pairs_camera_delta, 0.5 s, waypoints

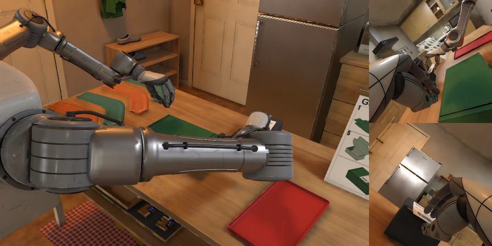R 274 20 1207, 33 31 89, 37 -91 18, 18, tips 16 33 134, 25 68 135, 6 68 135, -11 69 131. L -69 -75 1247, 42 86 31, -84 23 49, 0, tips 18 -46 133, 26 -56 136, 7 -56 134, -11 -56 131. Base. Camera 700, 3 -86 -50

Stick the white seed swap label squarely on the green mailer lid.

R: grip=-15 thumb thumb_x=+1 thumb_y=+8 thumb_z=+1 index index_x=+0 index_y=-9 index_z=+0 middle middle_x=+0 middle_y=-10 middle_z=+0 ring ring_x=+0 ring_y=-9 ring_z=+0 | L: position x=+0 y=+0 z=+0 thumb thumb_x=+0 thumb_y=-3 thumb_z=-1 index index_x=-1 index_y=+3 index_z=-1 middle middle_x=+0 middle_y=+0 middle_z=+0 | base forward=+0 left=+0 turn_left=+0.0
